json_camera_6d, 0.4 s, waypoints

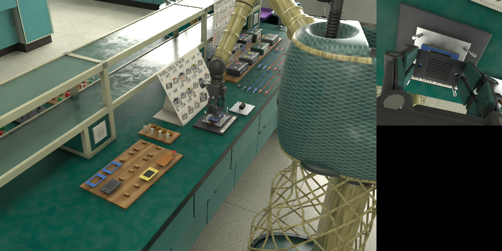R 142 -88 2048, 1 84 54, 49 -47 73, 79. Base. Camera 1934, 0 -85 -53
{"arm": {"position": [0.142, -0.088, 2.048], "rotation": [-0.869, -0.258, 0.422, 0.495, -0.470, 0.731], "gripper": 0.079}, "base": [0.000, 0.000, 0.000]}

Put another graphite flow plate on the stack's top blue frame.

{"arm": {"position": [0.142, -0.072, 2.059], "rotation": [-0.869, -0.260, 0.422, 0.495, -0.469, 0.731], "gripper": 0.075}, "base": [0.000, 0.000, 0.000]}
